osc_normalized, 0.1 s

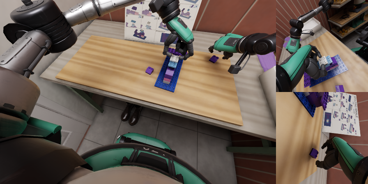R 638 -258 62, 50 -33 -80, 56 83 0, 32, tips 15 14 124, 15 79 125, 6 43 74, -10 40 66, -21 39 59. L 478 -34 131, -22 3 -98, 16 99 0, 15, tips 17 -26 106, 17 -68 108, 6 -44 65, -10 -43 58, -22 -41 52. Base. Camera 141 19 420, 46 16 -87, 25 -97 -4

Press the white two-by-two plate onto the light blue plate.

[0.000, 0.000, 0.000, 0.000, 0.000, 0.000, 0.33, 0.000, 0.000, 0.000, 0.000, 0.000, 0.000, 0.000, 0.000, 0.000, 0.000, 0.000, 0.000, 0.000, 0.000, 0.000, 0.001, 0.001, -0.006, 0.000, 0.000, 0.000, 1.00, 0.000, 0.000, 0.000, 0.000, 0.000, 0.000, 0.000, 0.000, 0.000, 0.000, 0.000, 0.000, 0.000, 0.000, 0.000, 0.000, 0.000, 0.000]
